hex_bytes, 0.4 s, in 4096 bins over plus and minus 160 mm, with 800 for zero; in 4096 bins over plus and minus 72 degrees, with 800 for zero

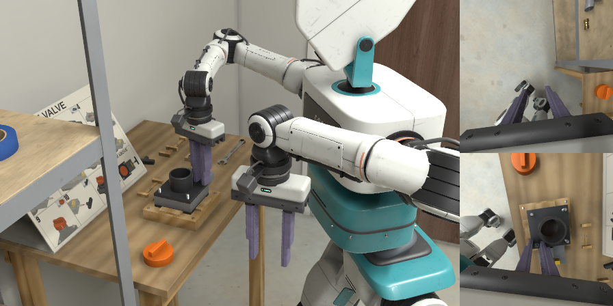R -88 719 1243, 0 100 0, -76 0 65, 19. L 59 636 816, 0 100 0, -93 0 37, 50. Base. Camera 804, -1 46 89, 100 2 0

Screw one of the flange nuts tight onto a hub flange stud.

8008008007FF801834FFF8008008008008008009CC800800800
